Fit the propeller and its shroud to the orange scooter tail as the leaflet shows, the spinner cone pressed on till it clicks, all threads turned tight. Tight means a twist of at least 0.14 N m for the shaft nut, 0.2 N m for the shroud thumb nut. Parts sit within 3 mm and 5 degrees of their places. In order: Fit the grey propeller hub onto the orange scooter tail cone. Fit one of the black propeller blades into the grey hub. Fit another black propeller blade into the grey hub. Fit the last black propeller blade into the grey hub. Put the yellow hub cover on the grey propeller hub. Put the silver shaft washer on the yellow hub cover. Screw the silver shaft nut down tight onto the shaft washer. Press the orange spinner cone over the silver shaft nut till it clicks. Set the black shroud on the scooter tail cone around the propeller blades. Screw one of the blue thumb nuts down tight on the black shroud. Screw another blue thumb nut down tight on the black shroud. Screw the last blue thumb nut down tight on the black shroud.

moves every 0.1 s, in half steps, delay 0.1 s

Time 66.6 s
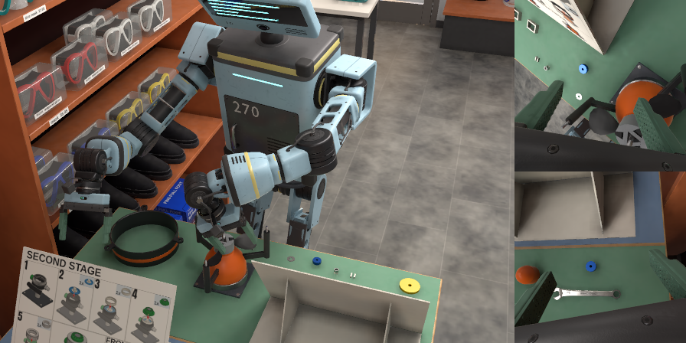C534 R382767570491581442401500515110e406746672 L492765559545589506411545505084e540699574

L616492494485480495500e609482482
L616500496485480495500e607490489
L614502497483478496500e606490498
L613506499481476496500e603494505
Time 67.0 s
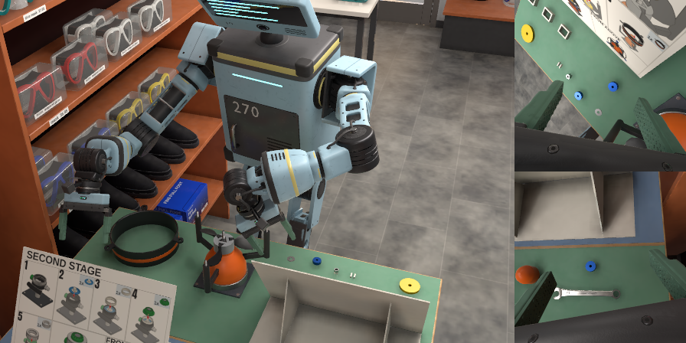C534 R382767570491581442401500515110e406746672 L517763558547588503412547488084e565694570

L613512504481474496500e603500512
L611514504481474496500e599502518
L612520506479474495500
L610522507477472496500
